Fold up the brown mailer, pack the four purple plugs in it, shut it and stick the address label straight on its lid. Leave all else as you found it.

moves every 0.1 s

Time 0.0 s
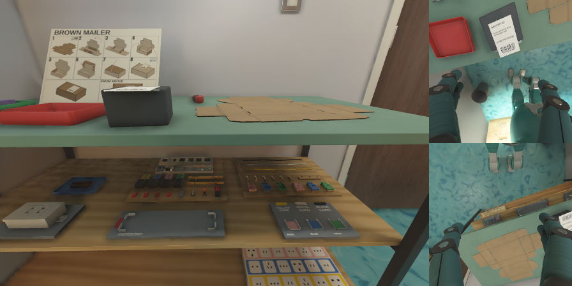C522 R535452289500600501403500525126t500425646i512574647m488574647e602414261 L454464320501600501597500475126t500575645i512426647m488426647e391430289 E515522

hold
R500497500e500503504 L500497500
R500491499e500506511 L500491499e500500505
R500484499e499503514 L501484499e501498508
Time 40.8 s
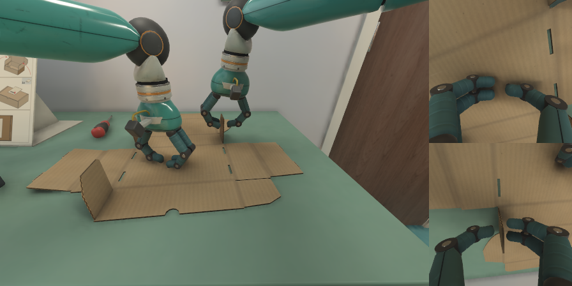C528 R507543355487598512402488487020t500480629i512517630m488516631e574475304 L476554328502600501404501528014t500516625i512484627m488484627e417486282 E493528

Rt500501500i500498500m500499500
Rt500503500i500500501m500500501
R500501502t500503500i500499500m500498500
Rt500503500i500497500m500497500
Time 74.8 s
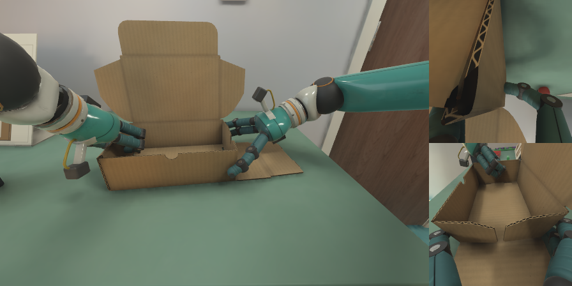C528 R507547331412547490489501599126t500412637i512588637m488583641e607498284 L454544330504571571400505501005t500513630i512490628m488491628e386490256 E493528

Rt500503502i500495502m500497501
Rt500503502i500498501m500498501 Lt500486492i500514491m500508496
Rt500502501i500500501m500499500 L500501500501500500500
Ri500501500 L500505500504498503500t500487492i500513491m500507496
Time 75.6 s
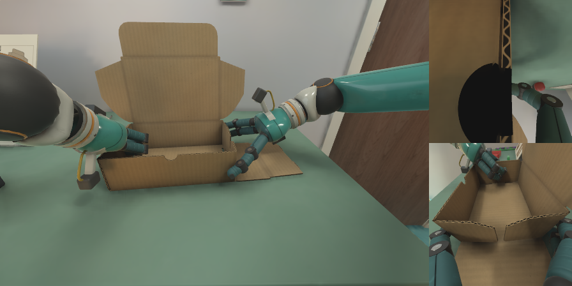C528 R507548331412547490489501599126t500412637i512589637m488585640e607498284 L454546331495564577400499495004t500513630i512491627m488492628e389496258 E493528

L500519498499500501500t500489493e503506501
L500516499t500490494
L500518499m500503499
Ri500500501 L500518498
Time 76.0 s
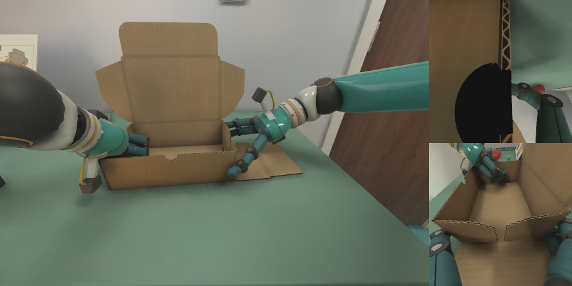C528 R507547331412547490489501599126t500412637i512590636m488585640e607498284 L454547331495564576400499494005t500513629i512490629m488491628e389496258 E493528

hold
Lt500491495
Ri500499500 L500516499i500505498
hold
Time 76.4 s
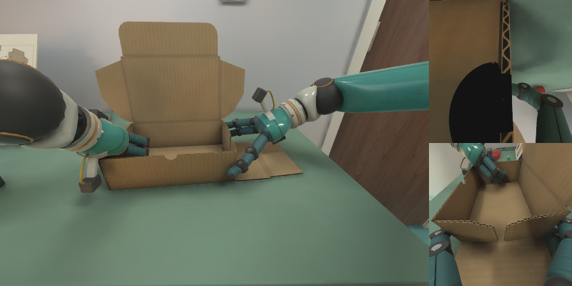C528 R507547331412547490489501599126t500412637i512591636m488585640e607498284 L454548331495566575400498495005t500513629i512490629m488491628e389496259 E493528

L500517499
L500518499
L500519499
L500520499
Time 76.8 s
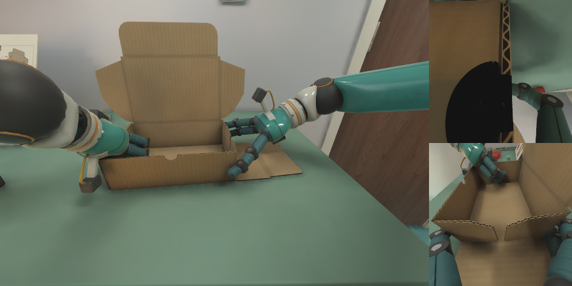C528 R507547331412547490489501599126t500412637i512590636m488585640e607498284 L454548331495566575400498495005t500513629i512490629m488491628e389496259 E493528

hold
hold
L500515499502500501500t500489494i500506498m500504499
L500510499t500484490i500510495m500508496
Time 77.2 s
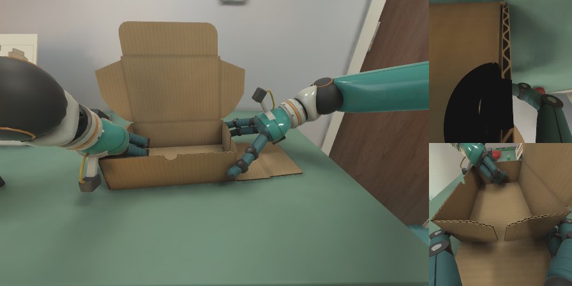C528 R507547331412547490489501599126t500412637i512590636m488585640e607498284 L454548331495567574400498494004t500513629i512490629m488492628e390495259 E493528

L500504500502500500500t500482488i500512493m500510494
Rt500501501m500498501 L500500500i500513493
L500495500502501501500t500482487m500511494
L500490500501501501500
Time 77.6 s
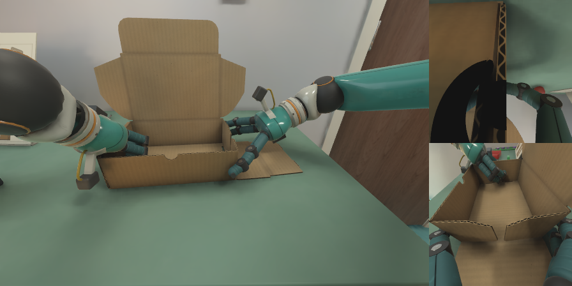C528 R507547331412547490488500599126t500410637i512590636m488585640e607498284 L454546330495567574400498495004t500512630i512490630m488491629e389495259 E493528

L500488500500500500500
Rt500502501 L501490500499500500500t500486491i500510494m500509495
Rt500501500m500499500 L501494500t500495497i500503498m500503498
Rt500499499i500501499m500501499 Lt500501500i500499500m500499500
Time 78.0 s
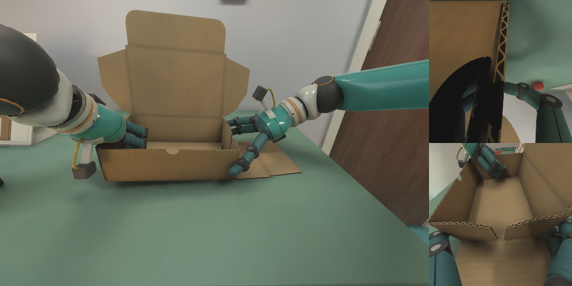C528 R507547331412547490488501599126t500410636i512591636m488585640e607497284 L454542330494568573400498494005t500512630i512490630m488490629e389492260 E493528

Rt500498499i500502499m500502499 Lt500502500i500497500m500498500
Rm500502499 Lt500503500i500496500m500497500
L499501500t500503500
Lm500498500
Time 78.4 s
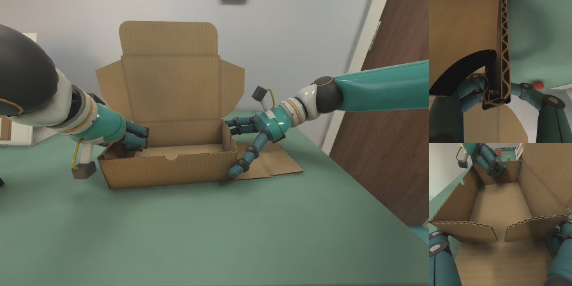C528 R507547331412547490489501599126t500408635i512593635m488587639e607498284 L454542330495568573400498495012t500516630i512486630m488488629e389492260 E493528

Ri500498501 Lt500501499
Ri500496502 Li500499500
Ri500495503 L500504500498500500500m500499501
L500507500496499500500t500495500i500504500m500503501
Ri500497503 L500505500
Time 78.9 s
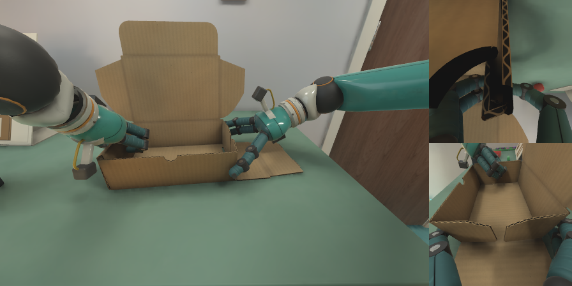C528 R507547331412547490489501599126t500408635i512589636m488587639e607498284 L454544330494570571400498494012t500516629i512486630m488487630e389492260 E493528

Rt500501500i500497502 L500502500499500500500t500495500i500504500m500504500
Ri500497502 Lt500501500i500500501m500505500
Lm500505500
Ri500497502 Lt500497498i500503499m500502499
Lt500489493i500509495m500506495
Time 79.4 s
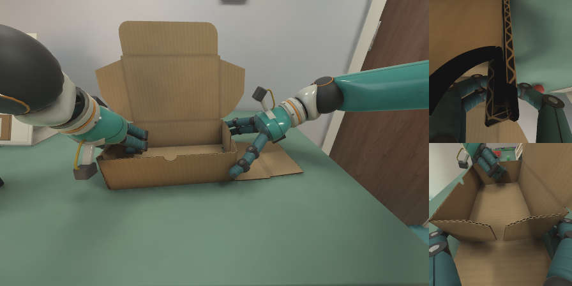C528 R507547331412547490489501599126t500408635i512589637m488587639e607498284 L454544330494571571400498494007t500515630i512488631m488491631e389492260 E493528

Lt500483489i500513492m500510492
Ri500496502 Lt500483489i500513492m500512492
Rt500501501 Lt500483489
Li500513492m500513492
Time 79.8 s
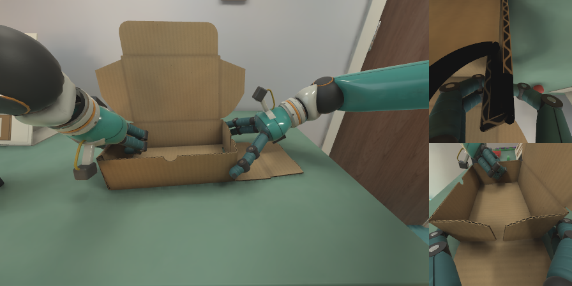C528 R507547331412547490489501599126t500408635i512588638m488587639e607498284 L454544330494571571400498494004t500512629i512490630m488491630e389492260 E493528

Ri500497502
hold
hold
L501505500504501500500t500486491i500511494m500511494
L501509499507501500500t500488493i500510495m500510495
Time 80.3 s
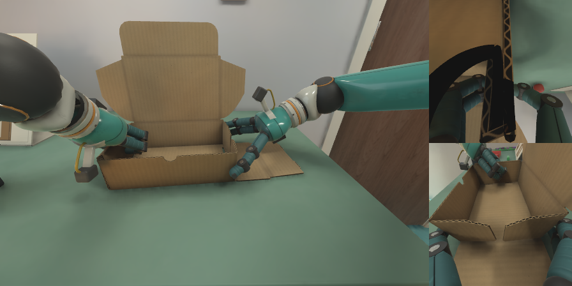C528 R507547331412547490489501599126t500408635i512588638m488587639e607498284 L454544331494567574400498494004t500512629i512490630m488491630e389493259 E493528

Rt500502501 L501512499505501500500t500489493i500509496m500509495
L501515499502501501500t500490494i500508497m500508496
L500518498m500507496
Rt500501501 L500518498t500490495i500507497
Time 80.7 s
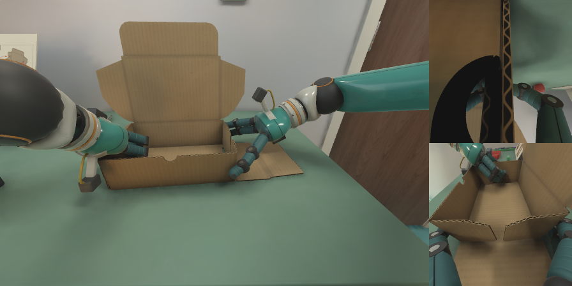C528 R507547331412547490489501599126t500409635i512588637m488587639e607498284 L454547331494564577400498495004t500513628i512490630m488492629e389496258 E493528

L500516498t500491495m500506497
L500518498i500506497
L500518498499500500500t500491496
hold
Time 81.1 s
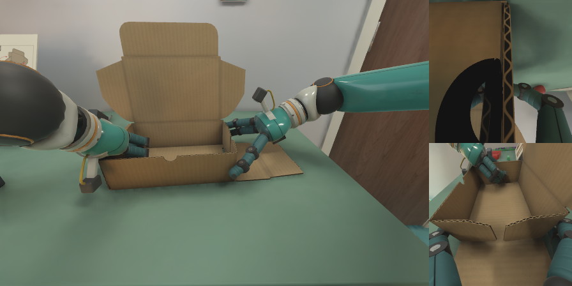C528 R507547331412547490489501599126t500409636i512588637m488587639e607498284 L454547331495565576400498495004t500513629i512491629m488492629e389496258 E493528

hold
Rt500500501 Lm500505498
Ri500495503 Lt500491496
L500517499
L500518499
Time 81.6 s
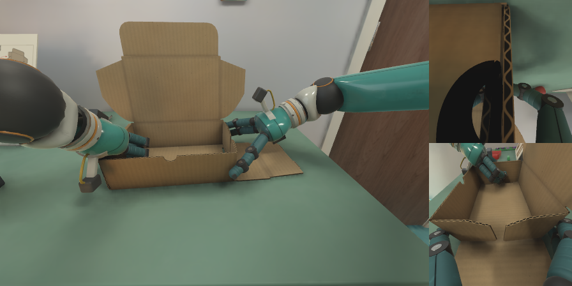C528 R507547331412547490489501599126t500408636i512589637m488587639e607498284 L454548331495566575400498495004t500513629i512491629m488492629e389496258 E493528

Rt500501500 L500519499
L500520499
Rt500501500
hold
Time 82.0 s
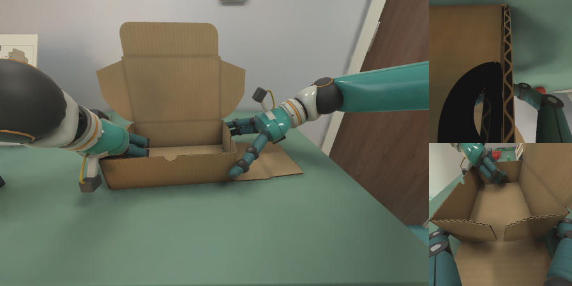C528 R507547331412547490489501599126t500409636i512589637m488587639e607498284 L454548331495567575400499495004t500513629i512491629m488492629e389496259 E493528

Rt500501500
Ri500494503
L500518499t500489494i500507497m500506497
L500514499503500501500t500484490i500511494m500511494
L500509499502500501500t500482488i500513493m500512493
Rt500500499 L500504499e501501500
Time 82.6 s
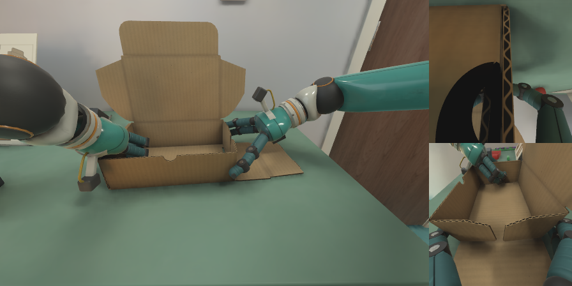C528 R507547331412547490489501599126t500409635i512587638m488587639e607498284 L454548330495567574400498495004t500513629i512491630m488492629e389496258 E493528

Rt500500499 L500500500502500501500
Rt500500501 L500495500501500501500i500513492m500513492
Rt500499500i500499501m500498501 L500490500501500500500
Rt500504503i500498501m500494503 L500488500500500500500
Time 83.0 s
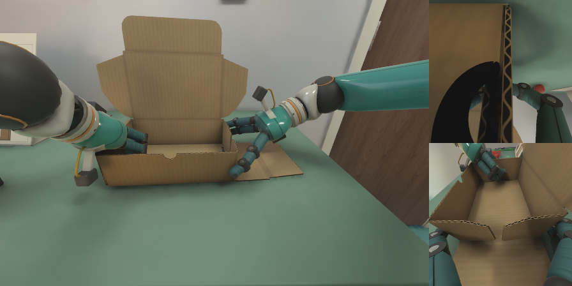C528 R507547331412547490489500599126t500407634i512587638m488586639e607498284 L454545330495568573400498495004t500512629i512491630m488492630e389493259 E493528

Rt500509504i500496502m500491504 L500490500499500500500t500487491i500510494m500510494
Rt500506504i500497502m500494503 L501494500t500495497i500503498m500504498
Rt500504502 Lt500501500i500499500m500499500
Ri500496502 Lt500502500i500498500m500498500
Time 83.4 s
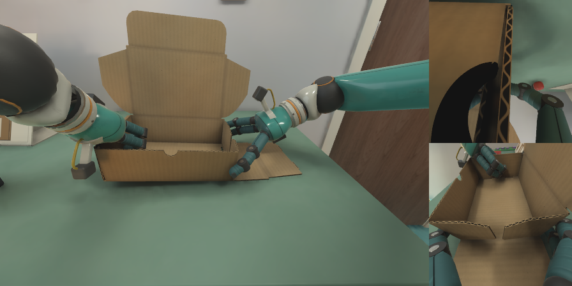C528 R507547331412547490489501599126t500410635i512587638m488582641e607498284 L454542330495568573400498495006t500514630i512490630m488491630e389492260 E493528

Rt500503502i500497502m500499501 L500501500t500503500i500496500m500497500
Rt500501501 Lt500503500i500496500m500497500
Lt500502499i500497500
Ri500498501m500499500
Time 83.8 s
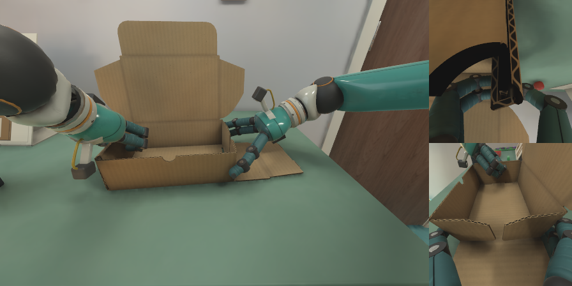C528 R507547331412547490489501599126t500409635i512587639m488582642e607498284 L454542330495568573400498495013t500518630i512486630m488487630e389492260 E493528

Rt500501501i500499501m500501500 L500502500
Rt500501500 L500505500498500500500
L500507500496499500500
Ri500499500 L500505500
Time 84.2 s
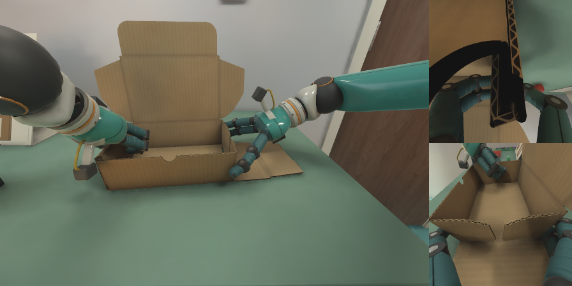C528 R507547331412547490489501599126t500409634i512588638m488584641e607498284 L454544330494570571400498494014t500518629i512486630m488487630e389492260 E493528

Rt500500501 Lt500499501i500499500m500499500
hold
Lt500494500i500505500m500505500
Rt500501500m500500499 Lt500494500i500505500m500505500
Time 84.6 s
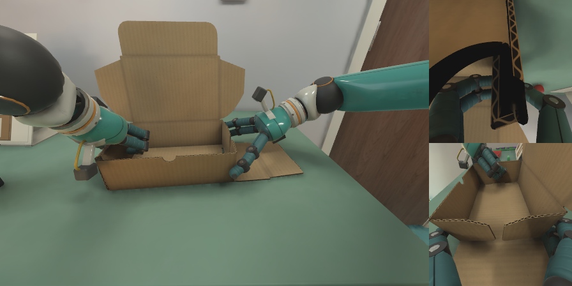C528 R507547331412547489488501599126t500408635i512587638m488584641e607498284 L454544330494570571400498494010t500515630i512488630m488489630e389492260 E493528

Lt500500499
Lt500502499i500502500m500505500
Lt500496498i500502499m500502499
Rt500502502i500498502m500499501 Lt500488494i500507496m500506496
Rt500505503i500495503m500496502 Lt500482489i500511493m500510493
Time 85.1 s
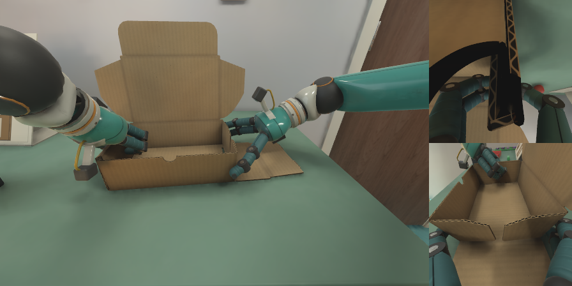C528 R507547331412547490488501599126t500408634i512588638m488583641e607498284 L454544330494571571400498494005t500514629i512490630m488492630e389492260 E493528

R500500500t500506503 Lt500483488i500513492m500512492
Rt500505503i500496502 Lt500483488i500514492m500513492
Rt500503502i500497502m500499501
Rt500502502
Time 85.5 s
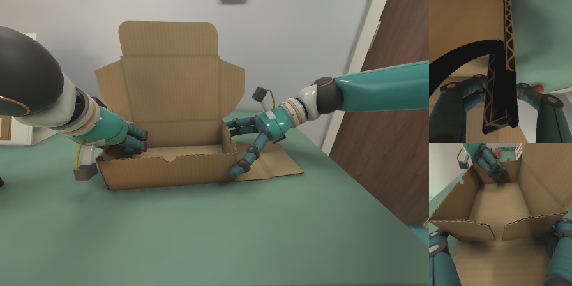C528 R507547331412547490489501599126t500408635i512587639m488582642e607498284 L454544330494571571400498494004t500513629i512491630m488492630e389492260 E493528

Rt500502501i500498501 Lt500483488
Rt500502501i500498501m500499500
Ri500499501m500500499
Rt500501501
Ri500499501
Rt500502501i500497501m500500501 L500501500t500484490i500512493
Rt500502501i500498501 L500505500504501501500t500486491i500511494m500511493
L500509500507501501500t500488493i500509495m500509495
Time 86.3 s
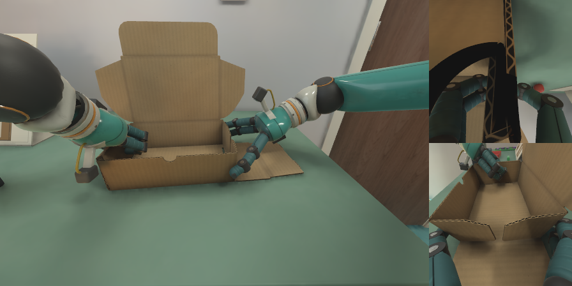C528 R507547331412547490489501599126t500409635i512588638m488583641e607498284 L454545330494567574400498494004t500513629i512491630m488492630e389493260 E493528

Rt500501501 L500512499505501500500t500489494i500508496
L500515499502501500500m500508496
Rm500499500 L500517499t500490494i500507497m500507496
L500518498t500490495
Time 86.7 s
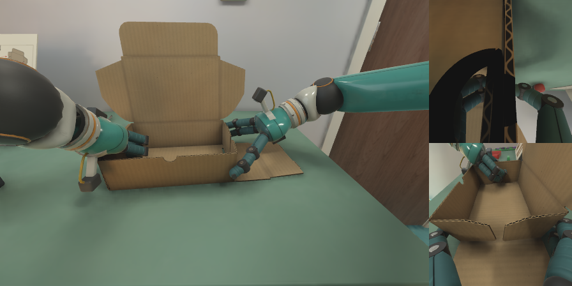C528 R507547331412547490489501599126t500409635i512588638m488584641e607498284 L454546331495564577400498495004t500513629i512491629m488492630e389496258 E493528

L500517498
L500519498t500491496i500506498
Lm500506498
hold
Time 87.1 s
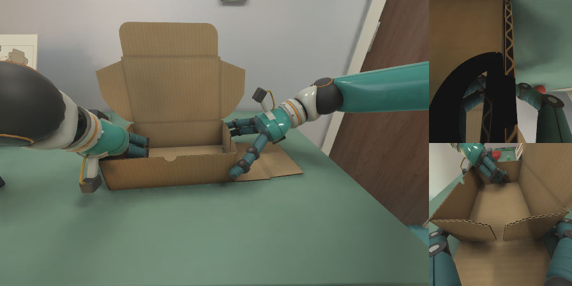C528 R507547331412547490489501599126t500409635i512588638m488584641e607498284 L454548331495565576400498495004t500514629i512491629m488492629e389496258 E493528

L500516498501500501500
hold
hold
L500517499
L500518499
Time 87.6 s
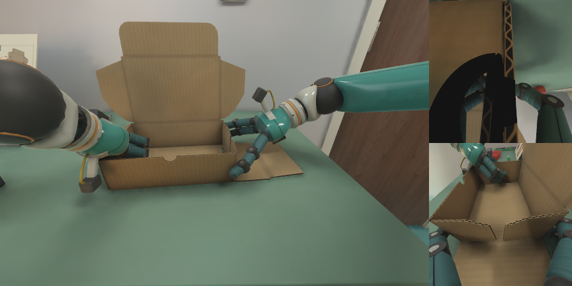C528 R507547331412547490489501599126t500409635i512588638m488584641e607498284 L454548331495565575400498495004t500514629i512491629m488493630e389496259 E493528

L500519499
L500520499
hold
L499520499
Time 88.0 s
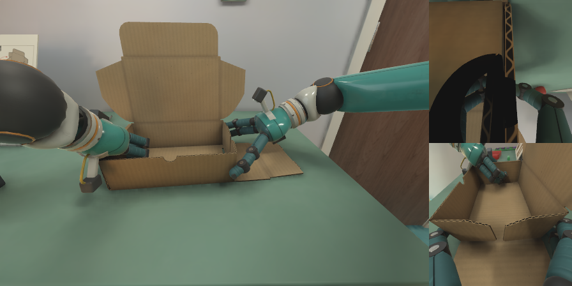C528 R507547331412547490489501599126t500409635i512588638m488584641e607498284 L454548331495566575400498495004t500514629i512491629m488493630e389496259 E493528

hold
hold
L500501502500500500500
hold
hold
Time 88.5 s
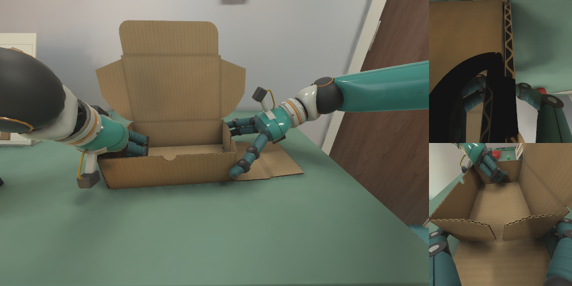C528 R507547331412547490489501599126t500409635i512588638m488583641e607498284 L454547331496568573400499496004t500513629i512491630m488492630e389495259 E493528

hold
hold
hold
L500500500500500500500
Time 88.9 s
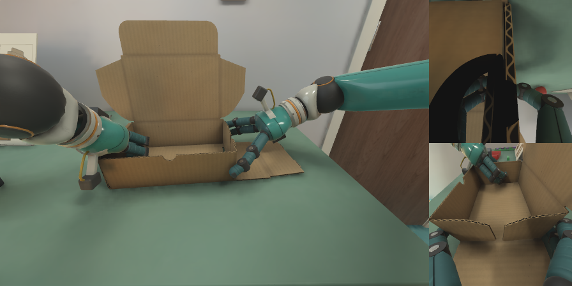C528 R507547331412547490489501599126t500409635i512588638m488583641e607498284 L454547331496567574400499495004t500513630i512491630m488492630e389495258 E493528

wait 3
Lt500492495m500505497
Lt500496498i500503499m500502499
Lt500501500i500499500m500499500
Lt500502500i500498500m500498500
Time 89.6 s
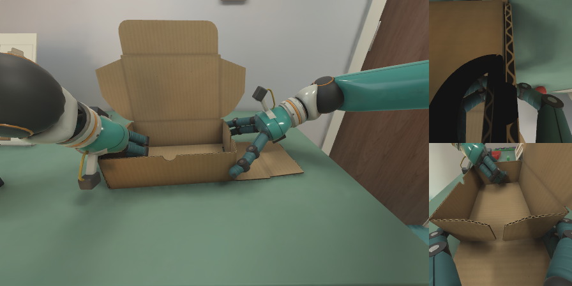C528 R507547331412547490489500599126t500409635i512588638m488583641e607498284 L454547331496567574400499495006t500514630i512491630m488492630e389495258 E493528

Lt500503500i500497500m500497500
Lt500504500i500496500m500496500
Li500495500m500494500
hold
